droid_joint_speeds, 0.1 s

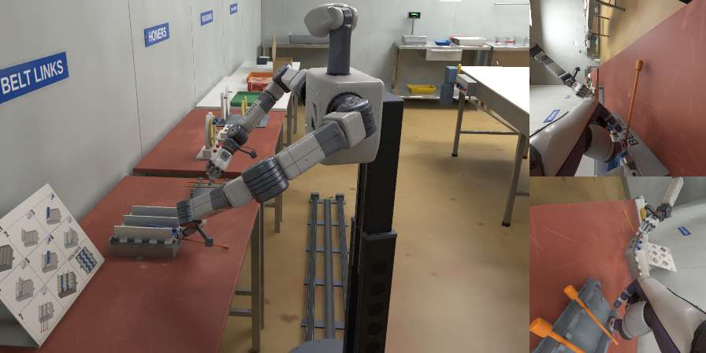R joints -49 88 4 105 162 -11 -147, 422 -429 66, 53 -17 -83, 31 95 0, 7, tips 15 31 124, 15 63 125, 6 43 74, -10 40 66, -21 40 59. L joints 72 28 -110 73 -28 36 28, 557 6 53, 47 -49 -73, 72 70 0, 5, tips 15 -32 124, 15 -61 125, 6 -43 74, -10 -40 66, -21 -39 59. Torso joints 877. Base. Camera 610 1558 848, -19 -91 -36, -98 20 0

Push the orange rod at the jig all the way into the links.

[-0.24, -0.11, 0.31, -0.11, -0.25, -0.16, 0.17, 0.92, 0.000, 0.000, 0.000, 0.000, 0.000, 0.000, 0.000, 0.000, 0.000, 0.000, 0.000, 0.000, 0.000, 0.000, 0.000, 0.00, 0.00, 0.00, 0.00, 0.00, 0.00, 0.00, 0.95, 0.000, 0.000, 0.000, 0.000, 0.000, 0.000, 0.000, 0.000, 0.000, 0.000, 0.000, 0.000, 0.000, 0.000, 0.000, 0.000, 0.000, 0.000, 0.00]
